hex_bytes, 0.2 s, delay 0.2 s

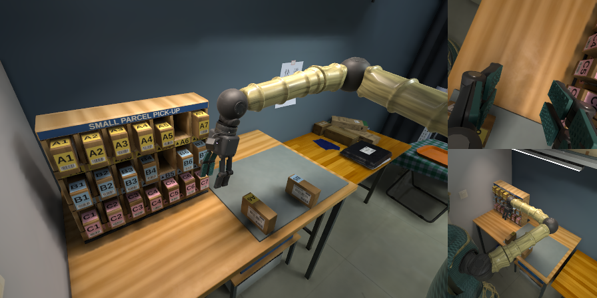R -13 427 543, -20 96 -19, -68 1 73, 59. Base. Camera 649, 2 51 86, 100 -4 0

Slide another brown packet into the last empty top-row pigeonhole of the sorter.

6EE7768688BC7E253A783800800800
